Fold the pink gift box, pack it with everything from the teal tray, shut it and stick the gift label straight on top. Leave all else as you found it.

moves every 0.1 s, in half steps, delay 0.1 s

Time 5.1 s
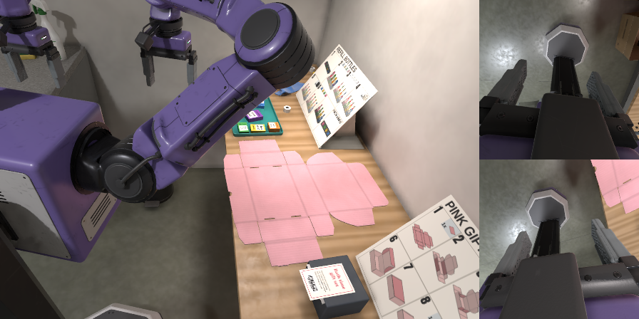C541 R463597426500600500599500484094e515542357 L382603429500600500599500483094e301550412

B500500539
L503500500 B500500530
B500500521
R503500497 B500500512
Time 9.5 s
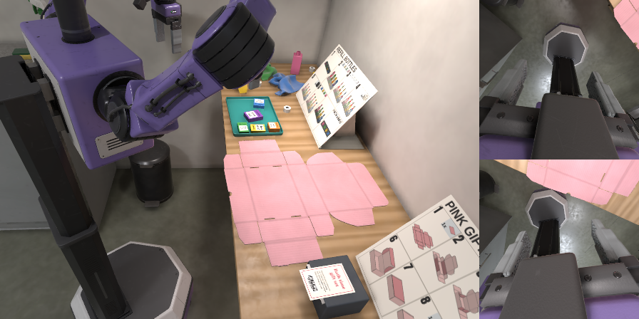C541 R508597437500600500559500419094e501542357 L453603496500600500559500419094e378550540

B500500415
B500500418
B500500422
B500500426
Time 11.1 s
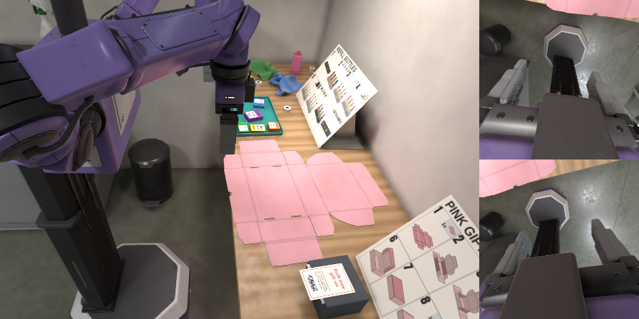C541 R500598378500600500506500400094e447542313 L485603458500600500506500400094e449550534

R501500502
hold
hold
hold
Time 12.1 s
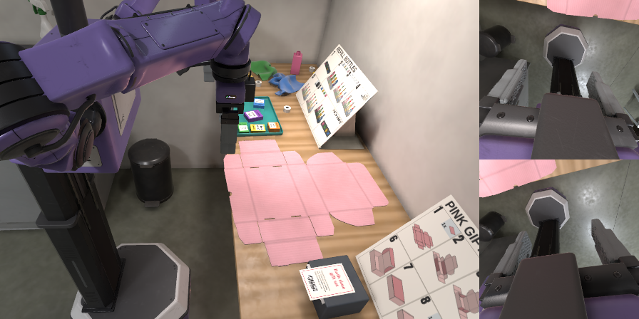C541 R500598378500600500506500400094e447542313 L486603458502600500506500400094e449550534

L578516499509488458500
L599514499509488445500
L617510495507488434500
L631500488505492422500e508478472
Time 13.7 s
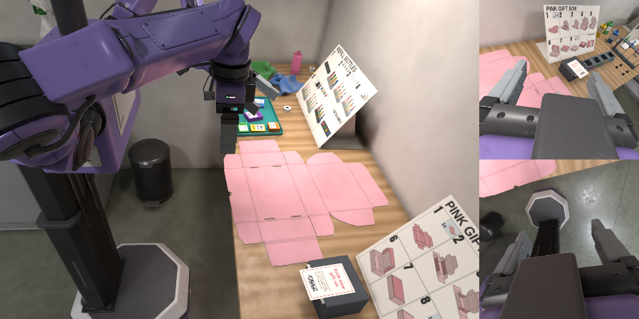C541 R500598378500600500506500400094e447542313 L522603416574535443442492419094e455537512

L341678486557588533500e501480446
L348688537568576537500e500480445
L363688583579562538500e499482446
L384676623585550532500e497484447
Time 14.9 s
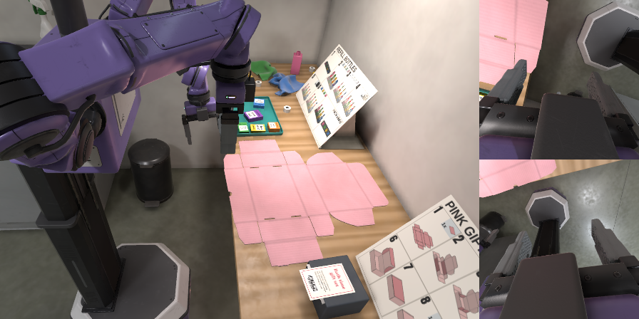C541 R500598378500600500506500400094e447542313 L484660454516598489403514479094e455530492

L511506559528504492500e499496483
L507502536e498498488
Le499498493
L501500507504500499500
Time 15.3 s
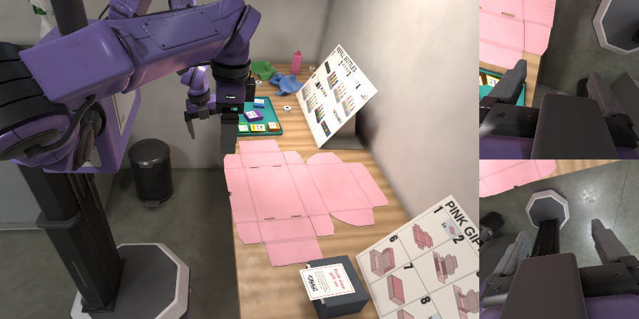C541 R500598378500600500506500400094e447542313 L485661463520598502403520484094e454530489

hold
hold
hold
R524534522497474497500e546520505
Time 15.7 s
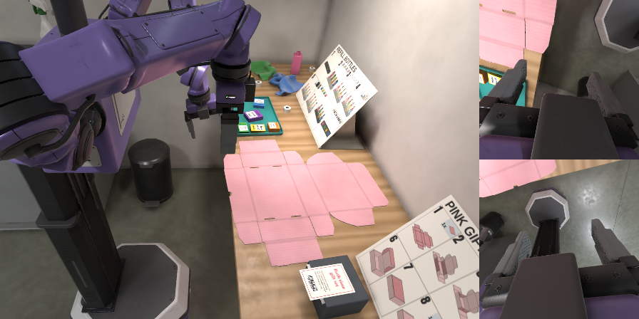C541 R500598378500600500506500400094e447542313 L486661464520598504403520484094e454530488

R546568545495448494500e582530517
R569602565494424492500e612540533
R580616576492412491500e614536550
R583622579494408490500e610538558
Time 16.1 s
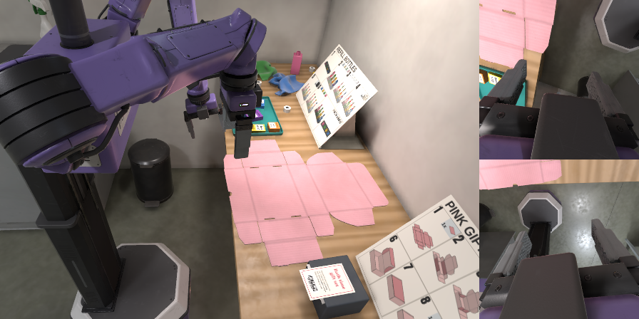C541 R505604383502600498525498403094e456545315 L485661464520598504403521484094e454530488

R582622580494406490500e606544562
R579624580495406488500e604558564
R580624582494406487500e600568565
R582624580494406487500e594578564
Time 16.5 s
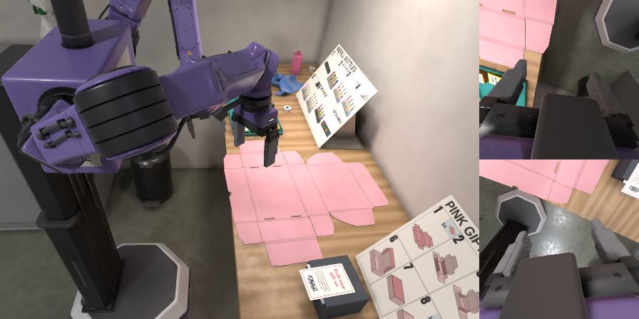C541 R518624395508600496570492429094e472551325 L485661464520598504403520484094e454530488

R583624582494406487500e587586565
R583624585495406488500e578592567
R581624583494406487500e570598569
R581624583494406487500e562604573
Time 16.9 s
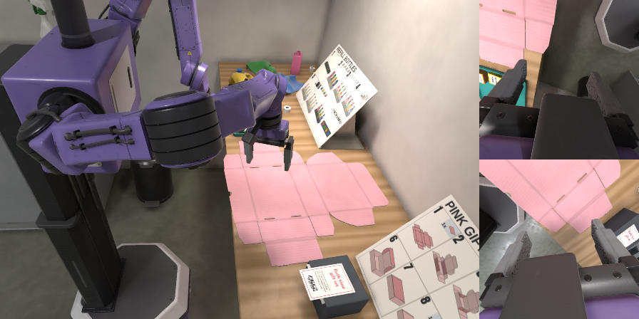C541 R531643407515599498594486469094e486562335 L486661464520598504403520484094e454530488

R576618580494410487500e551602569
R556588560495432491500e534578552
R534554537
hold
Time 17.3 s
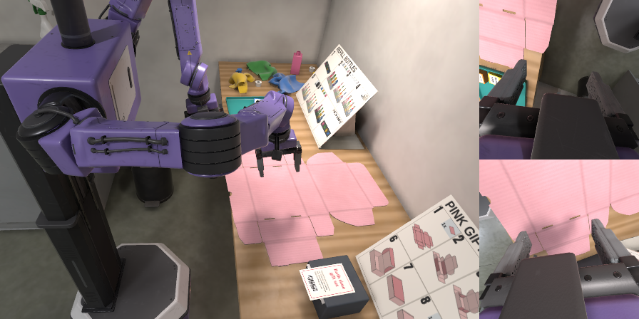C541 R541659418519598502597481511094e494577345 L486661464520598504403520484094e454530488

hold
hold
hold
R507546518502500499460
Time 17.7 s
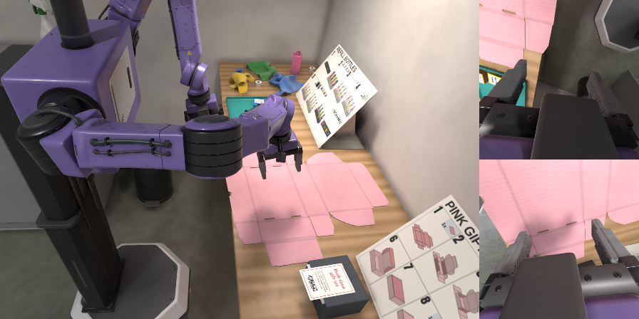C541 R542660419520598503597480516094e495579347 L485661464520598504403520484094e454530488

R511590535500500500460e514554544
R514630551500498500460e518578571
R515644558500498500460e513594581
R513638552502498499463e507592573
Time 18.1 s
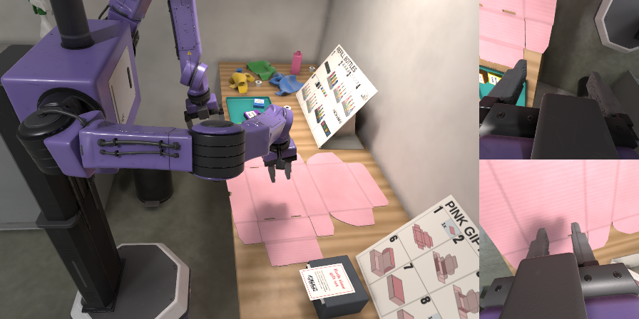C541 R544672424520598503597480516022e496585352 L485661464520598504403520484094e454530488

R511624543
R506596529500500497500
R503570516
R501540507
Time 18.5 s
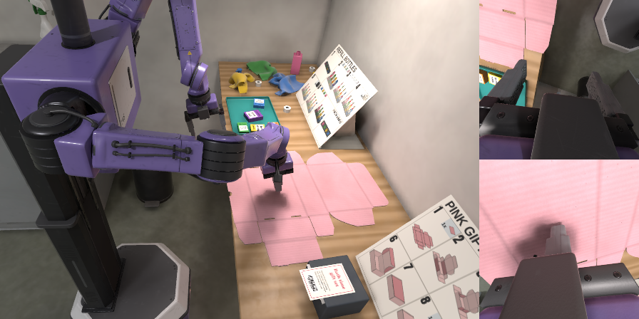C541 R546690430520598503597480517000e497598363 L486661464520598504403520484094e454530488

R497520503
R476508499
R452504496e501486476
R430504494e502482472
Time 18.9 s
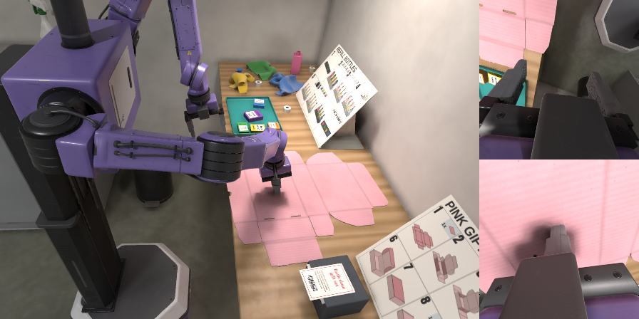C541 R545694431521598503596479517000e497600365 L485661464520598504403520484094e454530488

R417504492e501478467
R411504491e501478470
R416504490
R437504494
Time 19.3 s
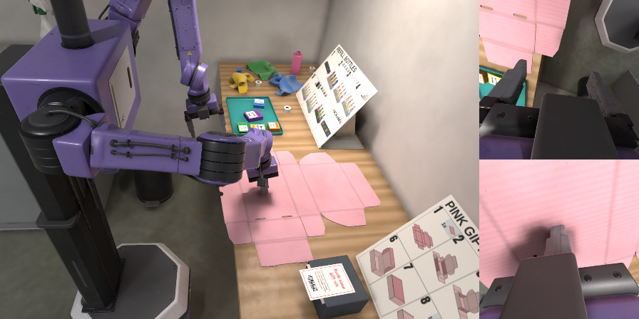C541 R533694430522598504596478517000e497597361 L486661464520598504403520484094e454530488

R459504495
hold
hold
hold
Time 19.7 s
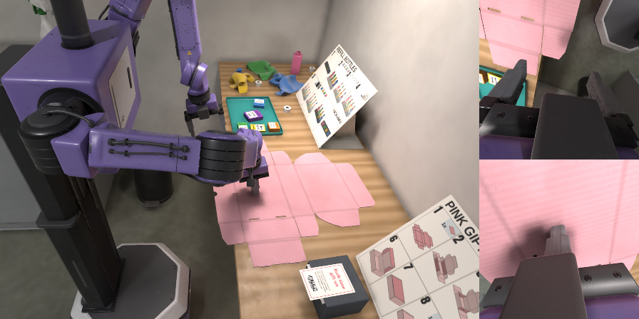C541 R527694429521598503596478517000e497595359 L485661464520598504403520484094e454530488

R497504500
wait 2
L505522485502500490472e518508448
L510544468504500480500e548530433
L513566450506500474500e586560440
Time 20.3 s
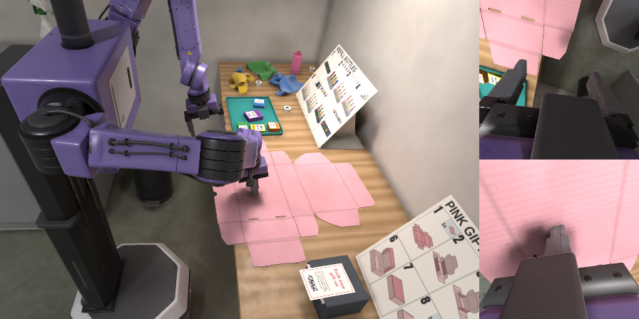C541 R527694429521598503596479517000e497595359 L486661464521598504404521484083e454530488

L517584430504500465500e612596444
L522598418505500456500e621628426
L524608408503502451500e620660416
L523612404504502446494e608686411
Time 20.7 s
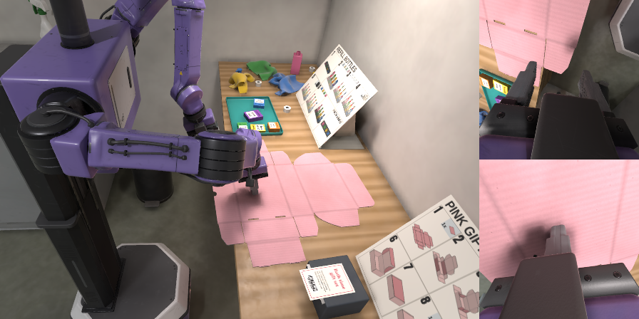C541 R527694429521598503596479517000e497595359 L488672456535593509408536485066e468541477

L525606421505502438500e590704421
L527596448507502431490e564712427
L533580474508502430500e541698447
L539562490508504435500e522672468
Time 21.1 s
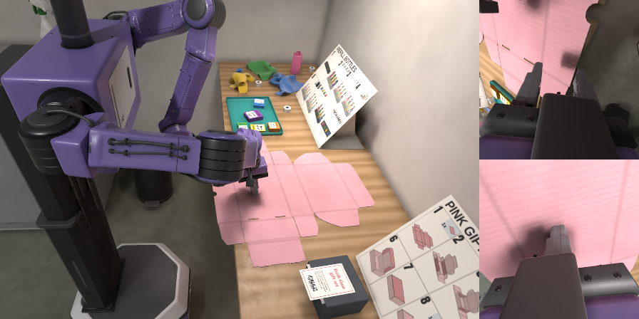C541 R527694429521598503596479517000e497595359 L493688445560579512422561487050e483569465

L541532499507502452500e516614500
L539502503e514564532
L531476505e517520557
L521460506500500494460e517498569
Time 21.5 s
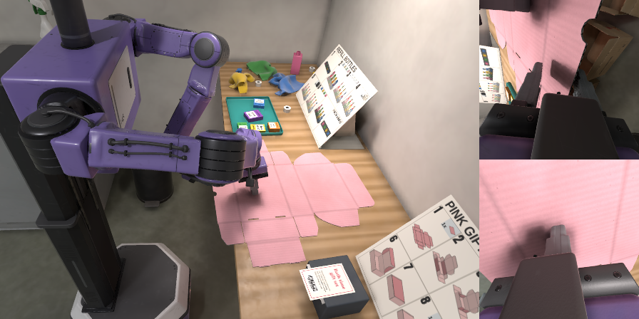C541 R527694429521598503596479517000e497595359 L498695443579559513442581490050e486589462

L511464504500502497460e513490555
L507474502500502497460
L508488501500500497482
L504494499500500500500
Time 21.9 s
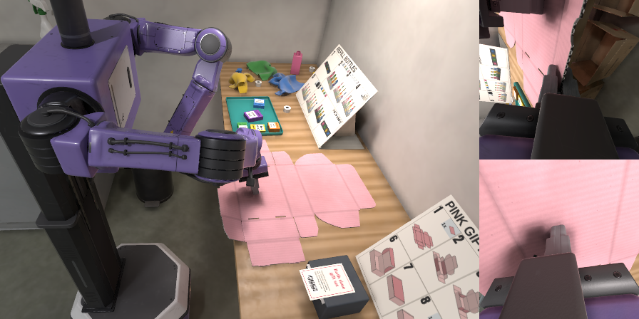C541 R527693429521598503596479516000e497595359 L500690444581557513443582491011e488589471

L503498500
hold
L501500502
hold
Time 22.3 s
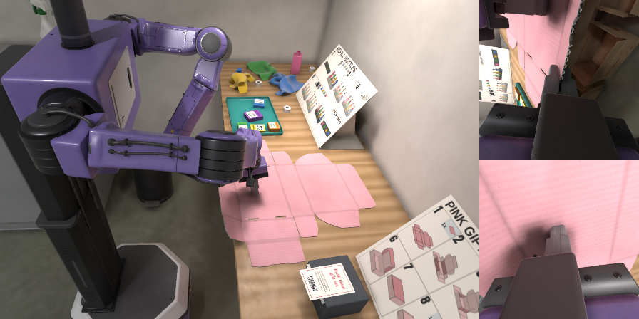C541 R527694429521598503596479517000e497595359 L501690444581557513444582491007e488589471

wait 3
R515470495
R533440490500502503500 L500500503500498503500
R568432471498504510500e498474476 L493496504498500513500
R595450451499506517500e498500473 L483494504495502528500
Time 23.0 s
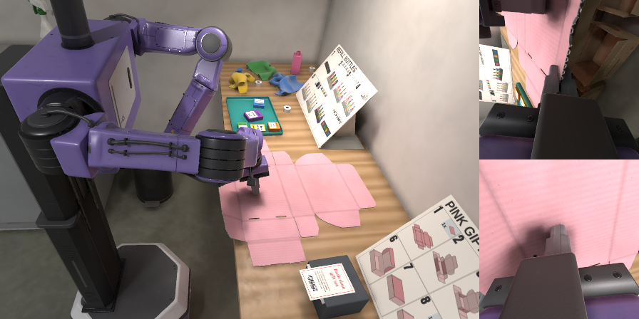C541 R528691429521598503596479516000e497593358 L501689444581557513444582491007e488589471

R616474433498508523500e500528484 L475492505494504539500
R625492425498508525500e500542503 L470492505492504546500
R628498422498510525500e499550524 L464492504493504548500
R621508426497508524500 L460490505492506549500
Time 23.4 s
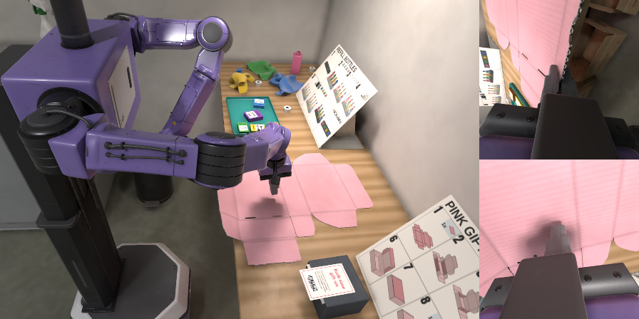C541 R541685422513599502598487514000e497594355 L499688445574566512435575491007e489583477

R590530442497506518500 L453490506492506549500
R557554462499504511500 L451492507492508546500
R527560479 L461494504493506535500
R513554491
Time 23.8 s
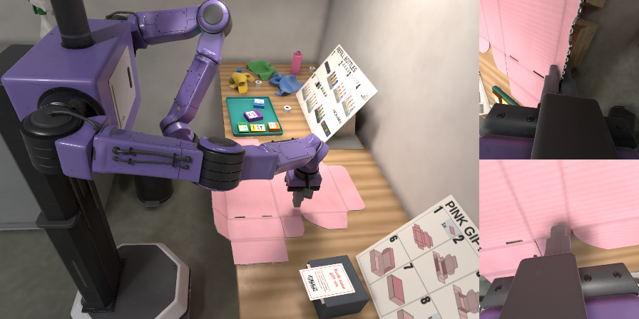C541 R559688411500600500600500510000e497603363 L492687446555583507417555491007e488575487

R506534498
hold
hold
hold
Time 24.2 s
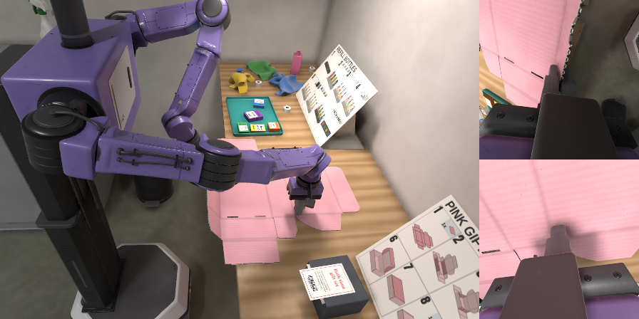C541 R560694410499600500600501509000e495608367 L489686446548588505413548492007e487573490

hold
L511462501498500507500
L525424502498498510500e468426548
L541388505e449398567
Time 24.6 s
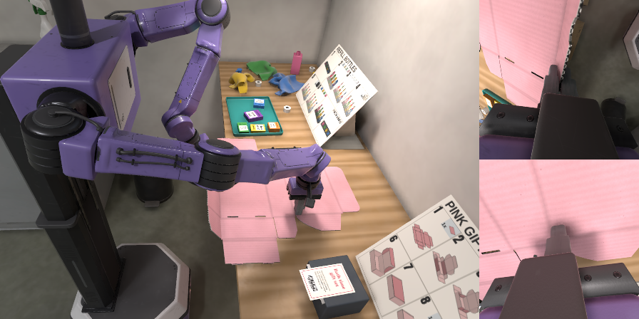C541 R560694410500600500600500509000e495608367 L489685446547588505412547492007e487572491

R500506500 L555372506e439396567
L570370506500498494500e436406560
L586374505500498484500
L604386508501498470500
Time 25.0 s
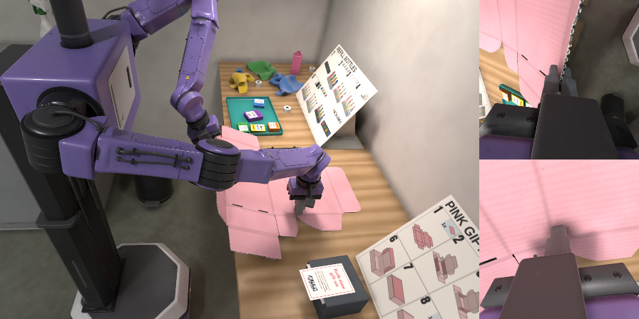C541 R560694410500600500600500509000e495608367 L496667447544590504411544492007e479557500

L623396508503498458500
L642416513504496449500e483476499
L654436514506496445500e502498490
L660462516506496448500
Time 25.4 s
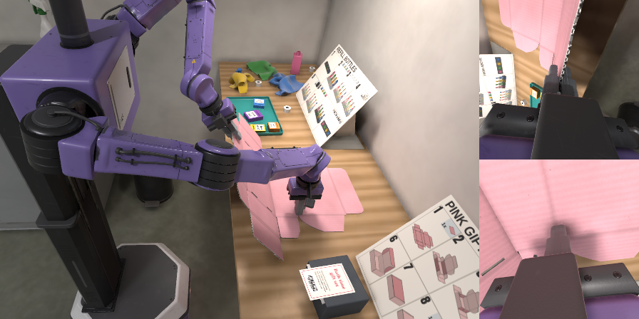C541 R560694410501600500600499509000e495608367 L512652448559581505420559494007e471549505

L653482517504496455500
L619498514502496469500
hold
L539508509
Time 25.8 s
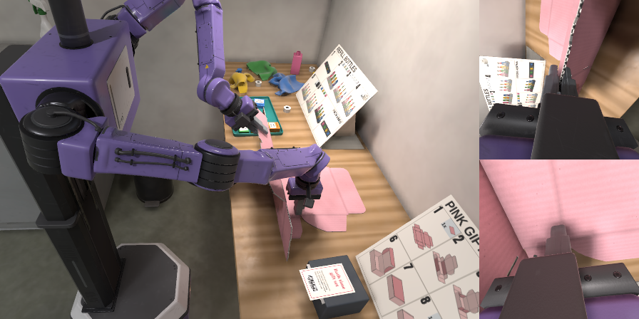C541 R560694410500600500600500509000e495608367 L532647450575566506434575495007e474551503

L512506505
L476504502498496507500
L438504498497496518500
L404508495496496532500e478474514
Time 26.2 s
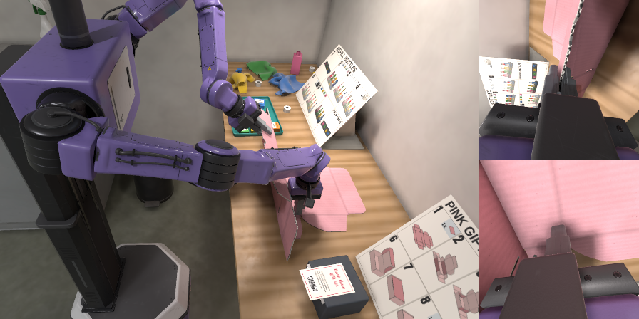C541 R560694410500600500600500509000e495608367 L532647450575566507435576495007e475552503

L387516494497496542500e476476518
L382530491494498552500
R500498497500502500500 L382544491493498556500
R495462485500510500500 L386560489494498558500
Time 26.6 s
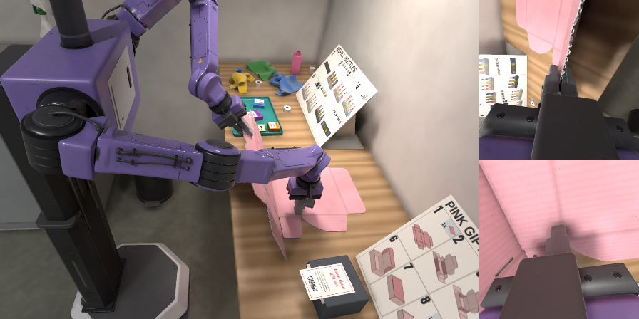C541 R560694410500600500600500509000e495608367 L516650449560580506420560494007e471548505

R490420469502522499500e511436420 L392572490491498557500e517530514
R484394448509542495500e506414374 L406586491492500559500e531550515
R477392433519560492500 L420598492492500562500e541570517
R471402420529574488500 L439606494492500565500e547588518
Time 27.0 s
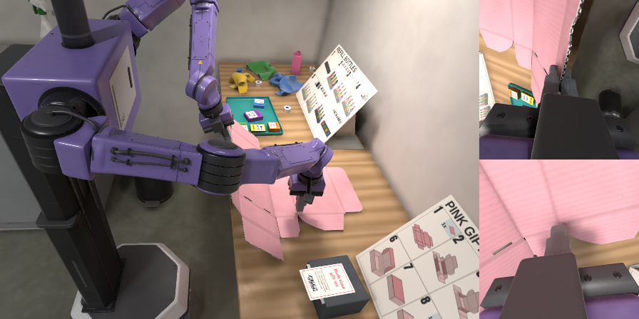C541 R559684406501600502600499498000e497601359 L501661448535594504407535492007e473551506

R470414412536580487500 L456610495492498570500e548606522
R468424409539584488500 L477604498491498576500e546624524
R466436411541584489500 L494596500491498579500e543632516
R469452424541584496500 L504576502491498582500e534632513
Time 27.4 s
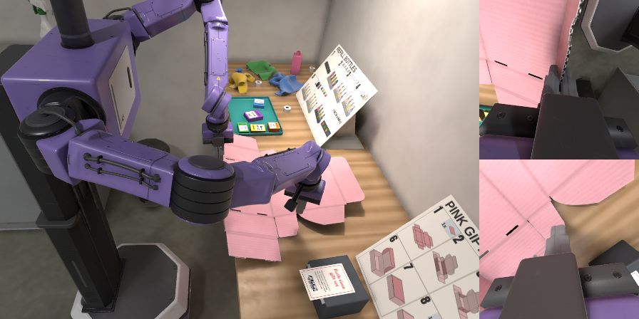C541 R555672393512598516591495458000e492590334 L495676447500600501400501491007e480565509

R472472437544584502500 L510558502489498583500
R477488449546584508500 L514542501489498583500
R481500453546582511500 L516532500489498580500
R484504453546582511500 L512520498491500560500
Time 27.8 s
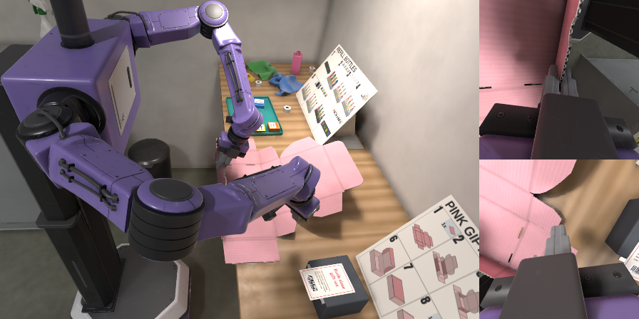C541 R551667383523593530565508424000e481586316 L496685447460591497409460491007e485583509

R484506453546582511500e438514437 L505510496493500532500
R483506452546582511500e435520439 L493508498499500493500e497498505
R482506455545578509500e436518447 L485504497505500459500e489456530
R486504465535558507500 L477502498508500435500
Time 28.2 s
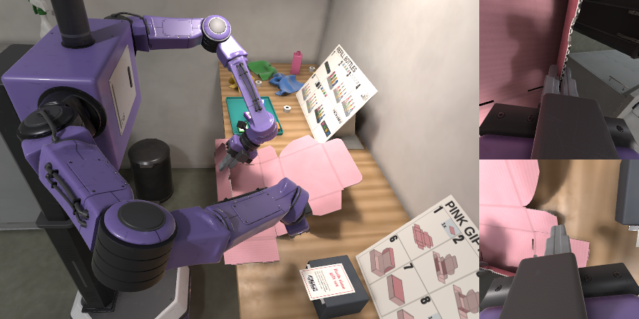C541 R549668376532586539528531409000e473588307 L498687447445584495417445492007e487592504

L475496498509500424500
L475492498508502420500
L477490498506502424500e486396475
L482492497505502444500
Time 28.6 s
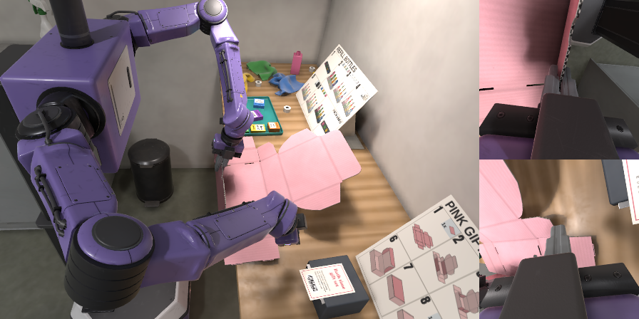C541 R547668373539582542509542410000e466589302 L495686447481598499402481490007e485580508

R502500499 L487494498501502467500
hold
hold
hold
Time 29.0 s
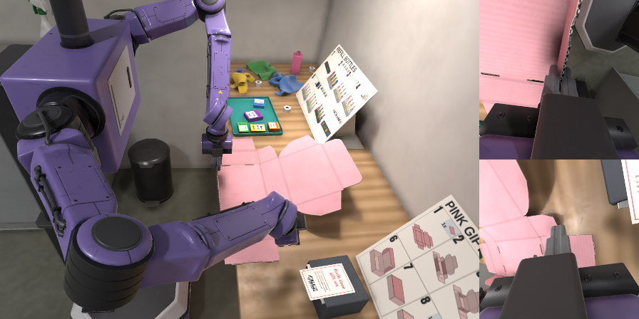C541 R547668373539582542509543410000e466589302 L493685447500600501400500490007e483570505

hold
R507536530525506492540
R512568558548510485540
R520592575559514483540
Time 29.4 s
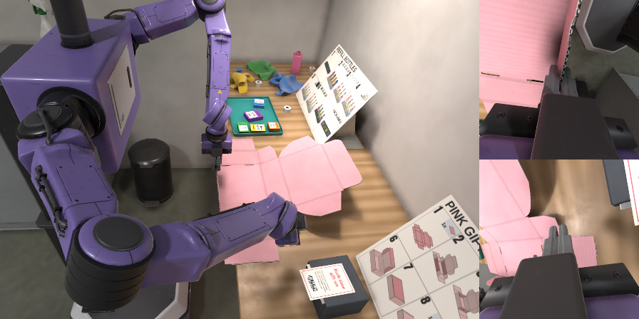C541 R548670374540580545508546412018e466590302 L493685447500600501400500490007e483570504

R525592573558514482516
R529578565542512488500
R528560558526506494500
R525534555512498505500
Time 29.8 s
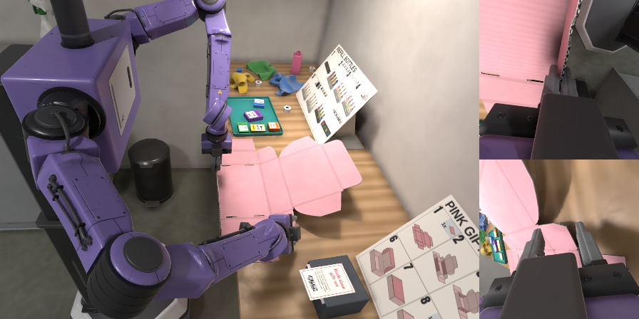C541 R551683385548561563508568427050e469604305 L493685447500600500400500490007e483570504

R517508557505486515500
R499480554499474527500
R479454549497460539500
R463436552486460539500
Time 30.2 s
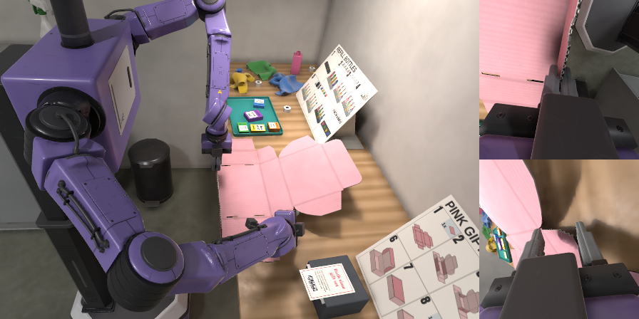C541 R554684393539563567508571429050e473611310 L493685447500600500401500490007e483570504

R455430562472472529500
R459442572452484515500
R465462577433494502500
R480484578418498493500e585372625
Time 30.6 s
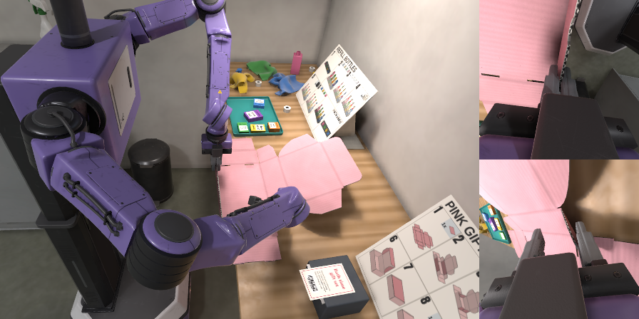C541 R547675402519576562509561422050e480602315 L493685447500600500401500489007e483570505

R492504577410500490500e586386669
R508522577413502487500e575422693
R521540580422502488500e559462705
R528558579440502488500e542510691
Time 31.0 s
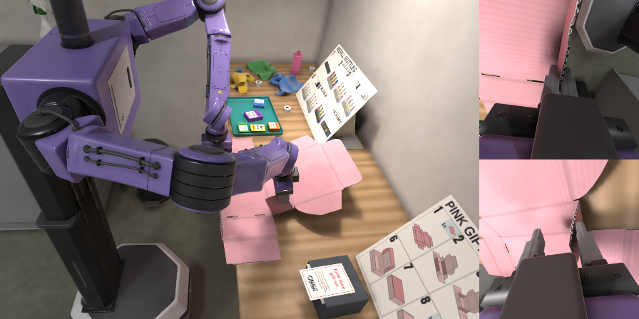C541 R546676414521594525511523403050e492585335 L493685447500600500401500489007e483570504

R529576575461502491500
R524572559478500495500
R516552537489500496460
R493504516498500501460
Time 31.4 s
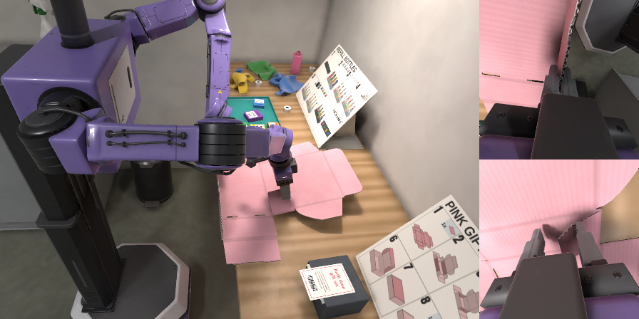C541 R550686424525597504511501401050e497588360 L493685447500600500401500490007e483570504

R462452501505500509460
R432416485506498516500e492434436
R407406468505494522500
R394418446499488524480
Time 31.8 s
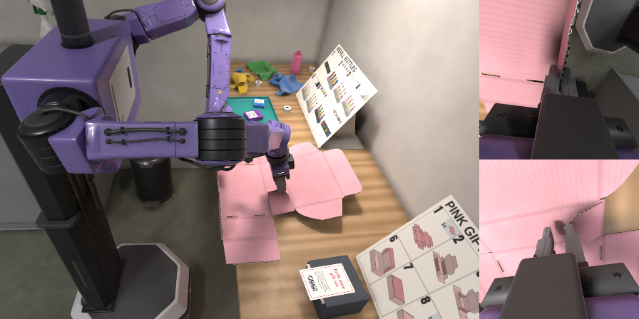C541 R545680425522598505511503401009e497586360 L493685447500600500401500490007e483570505

R384440425494482526500e476442407
R377458408489476528500e470454400
R373470398486474527500e467464402
R371480395488472523500e461470402
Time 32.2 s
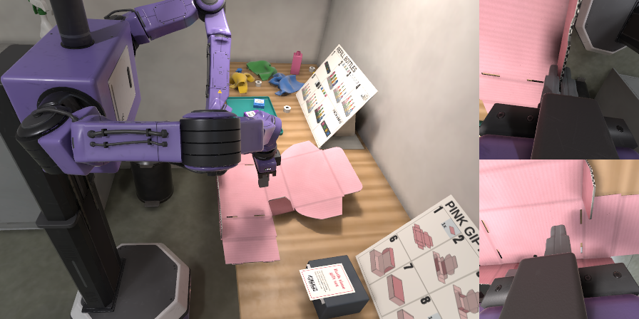C541 R528671414509599504519502402000e494576347 L493685447500600500401500490007e483570505

R372490396491472518500e455476401
R371500397493472511500e449484397
R372506399497472505500e442492395
R383520405498474504500e443504402
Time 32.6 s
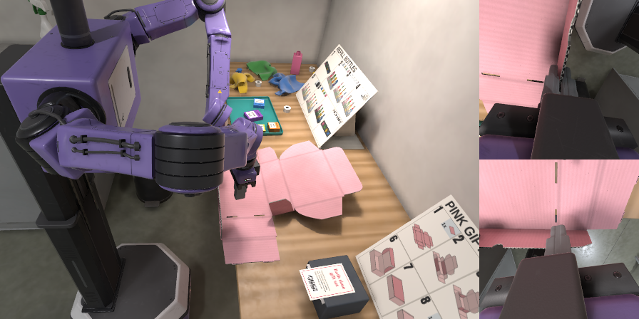C541 R509669399501600500533500406000e488572332 L493685447500600500400500490007e483570505

R401534421500478503500e452516422
R429558442500484503500e474530451
R459578464e500542484
R501576483501488502500e514544504
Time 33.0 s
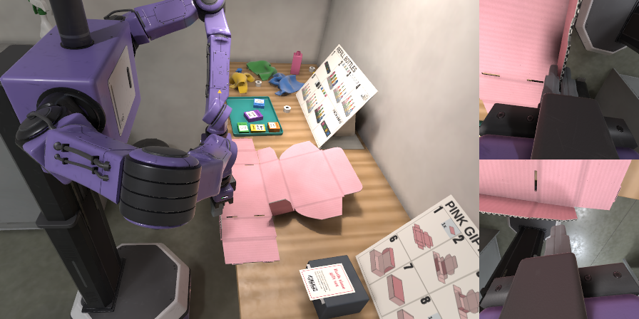C541 R495674387501600501543500410000e480573319 L493685447500600500400500490007e483570505

R547554497503480500500e518536511
R581528515506466500500e520528517
R597510533508454501500e524526525
R592502558512446498500
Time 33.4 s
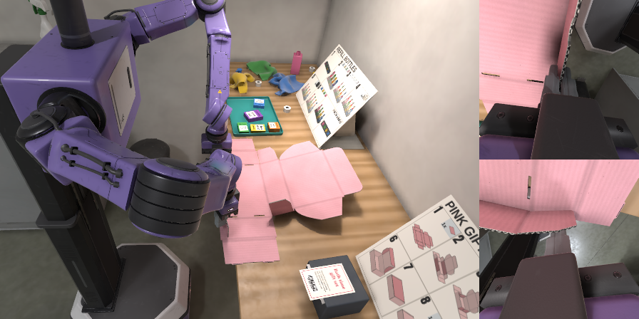C541 R499682386500600501550501414000e483579319 L493685447500600500400500490007e483570505

R574500581512444498500
R545500599513444497500
R512500610512444495500e536522561
R476500607513444494500
